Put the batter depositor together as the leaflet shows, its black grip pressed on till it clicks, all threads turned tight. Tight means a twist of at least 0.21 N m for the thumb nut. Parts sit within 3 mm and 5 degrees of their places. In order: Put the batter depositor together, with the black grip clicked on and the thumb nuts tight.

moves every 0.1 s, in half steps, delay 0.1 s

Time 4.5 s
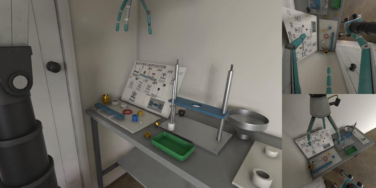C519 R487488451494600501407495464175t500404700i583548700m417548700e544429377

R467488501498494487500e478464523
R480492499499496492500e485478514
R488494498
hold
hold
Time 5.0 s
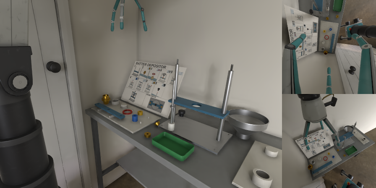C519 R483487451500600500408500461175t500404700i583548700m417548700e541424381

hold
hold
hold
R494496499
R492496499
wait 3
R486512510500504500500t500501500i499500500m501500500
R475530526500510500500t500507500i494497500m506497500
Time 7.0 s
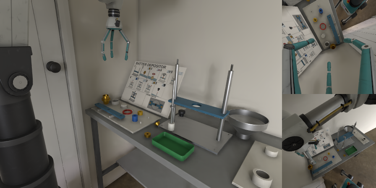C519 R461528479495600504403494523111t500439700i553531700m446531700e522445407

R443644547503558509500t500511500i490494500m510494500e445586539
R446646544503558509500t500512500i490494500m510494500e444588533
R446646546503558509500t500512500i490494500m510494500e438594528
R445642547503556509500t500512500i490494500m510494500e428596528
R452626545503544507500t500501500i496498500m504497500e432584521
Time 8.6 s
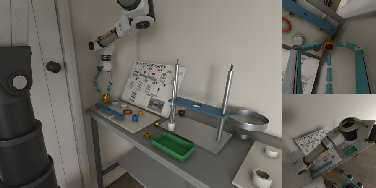C519 R443579496490599510433486573055t500466699i529517699m471517699e499475417

R498518502
R497538504
R495548503
R495544503
R496530501
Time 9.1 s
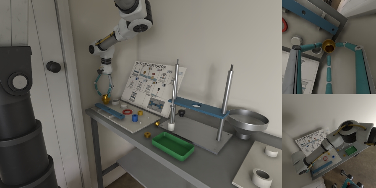C519 R443585496490599510433486573055t500466699i529517699m471517699e496479417

hold
hold
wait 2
Rt500503500i498499500m502499500
Rt500508500i493496500m507496500
Rt500512500i490494500m510494500
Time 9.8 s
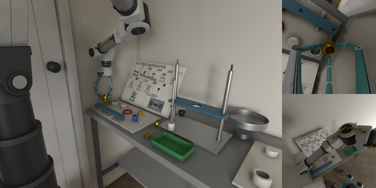C519 R443587497490599510433486573053t500467699i528516699m471517699e495480417

Rt500511500i490495500m510494500
Rt500503499i496497499m504497499
Rt500507497i488493496m511494496
Rt500513495i481489493m519489493
Rt500514496i480489493m519490493
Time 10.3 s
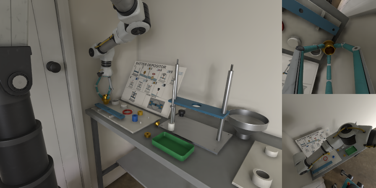C519 R443587497490599510433486573036t500476699i522512699m479512699e495480417

Rt500513496
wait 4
R498494498
R498488498
R501474496
R506456489t500513496i479489492m520489492e527472498
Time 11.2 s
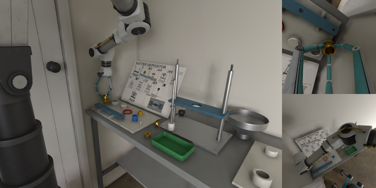C519 R443587496490599510433486573035t500477698i522512699m479512699e496480417

R521440471t500515496i477488492m522488492e555460489
R541426448500502500500e583454476
R562420423m521488492e611448454
R579414404500504500500e629444435
R588416389498504500500e629444423
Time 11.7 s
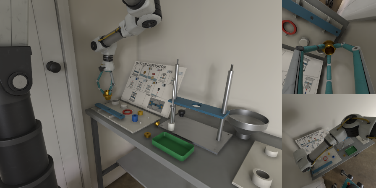C519 R450575488491599510433486573035t500477698i521512699m480512699e513471410

R591416384498506500500e625444412
R593418382e616444404
R593420382496504499500e610448393
R593424380496504499500e601450385
R593424380498504500500e594450374
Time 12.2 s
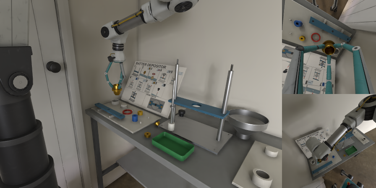C519 R470559465491599511436486575035t500477698i521512699m479512699e537460390

R595426380498506500500e586452366
R595426380e577456357
R597428383496504499500e566462353
R599430383496504499500e557464341
R601432383496506499500e547468333
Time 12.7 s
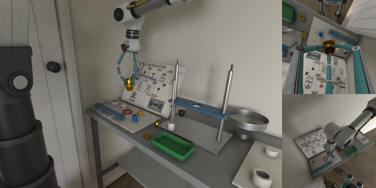C519 R490545442492599510438487578035t500477698i521512699m479512699e553451362

R603436384e535470329
R605438384498506500500
R609444387
R614452390498504498500
R620460393498504498500
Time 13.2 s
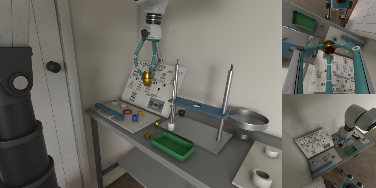C519 R512533418492599510441487580035t500477698i521512699m479512699e558447326

R630474404498504498500
R637490422498506500500
R642516455
R641540492498506500500
R631566530498504498500
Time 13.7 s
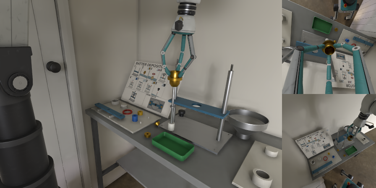C519 R540532403492599510444487582035t500477698i521512699m479512699e554449305

R616580558499504496500
R591582564499504496500e520502583
R567576558
R540562539
R520548524
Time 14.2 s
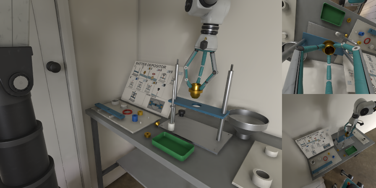C519 R561548413492599509446489583035t500477698i521512699m479512699e557450319

R505530509
hold
hold
hold
Rt500514496i477488491m522489492
